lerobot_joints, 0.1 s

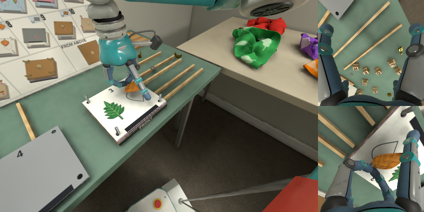R joints 54 26 -60 91 -120 96 141, 425 -98 843, -4 -2 -100, -29 96 -1, 0, tips 0 -5 111, 85 0 118, 0 6 113, -84 0 118. L joints 74 90 -93 138 -101 65 -94, 295 343 929, 0 0 -100, -94 -35 0, 126, tips 0 86 115, 85 0 115, 0 -86 115, -86 0 115. Torso joints 487. Base. Head -30 50. Camera 143 -38 1075, 56 -32 -77, -50 -87 0
{"right_j1.pos": 54.1, "right_j2.pos": 25.6, "right_j3.pos": -59.7, "right_j4.pos": 91.1, "right_j5.pos": -119.8, "right_j6.pos": 96.0, "right_j7.pos": 140.6, "right_grip.pos": 0, "right_thumb_x.pos": 0.0, "right_thumb_y.pos": -4.7, "right_thumb_z.pos": 111.5, "right_index_x.pos": 84.8, "right_index_y.pos": 0.0, "right_index_z.pos": 117.6, "right_middle_x.pos": 0.0, "right_middle_y.pos": 6.5, "right_middle_z.pos": 112.5, "right_ring_x.pos": -83.8, "right_ring_y.pos": 0.0, "right_ring_z.pos": 118.2, "left_j1.pos": 74.0, "left_j2.pos": 90.0, "left_j3.pos": -93.3, "left_j4.pos": 138.0, "left_j5.pos": -100.5, "left_j6.pos": 65.4, "left_j7.pos": -94.5, "left_grip.pos": 100, "left_thumb_x.pos": 0.0, "left_thumb_y.pos": 86.0, "left_thumb_z.pos": 114.9, "left_index_x.pos": 85.4, "left_index_y.pos": 0.0, "left_index_z.pos": 115.2, "left_middle_x.pos": 0.0, "left_middle_y.pos": -85.8, "left_middle_z.pos": 114.8, "left_ring_x.pos": -85.9, "left_ring_y.pos": 0.0, "left_ring_z.pos": 114.8, "t1.pos": 486.5, "forward.pos": 0.0, "left.pos": 0.0, "turn_left.pos": 0.0, "pan.pos": -30.1, "tilt.pos": 50.0}

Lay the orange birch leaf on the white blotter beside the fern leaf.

{"right_j1.pos": 54.1, "right_j2.pos": 25.6, "right_j3.pos": -60.1, "right_j4.pos": 90.8, "right_j5.pos": -119.9, "right_j6.pos": 95.6, "right_j7.pos": 139.3, "right_grip.pos": 0, "right_thumb_x.pos": 0.0, "right_thumb_y.pos": -1.5, "right_thumb_z.pos": 108.4, "right_index_x.pos": 88.2, "right_index_y.pos": 0.0, "right_index_z.pos": 114.9, "right_middle_x.pos": 0.0, "right_middle_y.pos": 0.0, "right_middle_z.pos": 107.9, "right_ring_x.pos": -87.6, "right_ring_y.pos": 0.0, "right_ring_z.pos": 115.0, "left_j1.pos": 74.0, "left_j2.pos": 90.0, "left_j3.pos": -93.3, "left_j4.pos": 137.9, "left_j5.pos": -100.5, "left_j6.pos": 65.4, "left_j7.pos": -94.5, "left_grip.pos": 100, "left_thumb_x.pos": 0.0, "left_thumb_y.pos": 85.7, "left_thumb_z.pos": 114.4, "left_index_x.pos": 85.7, "left_index_y.pos": 0.0, "left_index_z.pos": 115.0, "left_middle_x.pos": 0.0, "left_middle_y.pos": -85.5, "left_middle_z.pos": 114.6, "left_ring_x.pos": -85.2, "left_ring_y.pos": 0.0, "left_ring_z.pos": 115.0, "t1.pos": 486.5, "forward.pos": 0.0, "left.pos": 0.0, "turn_left.pos": 0.0, "pan.pos": -30.0, "tilt.pos": 50.0}
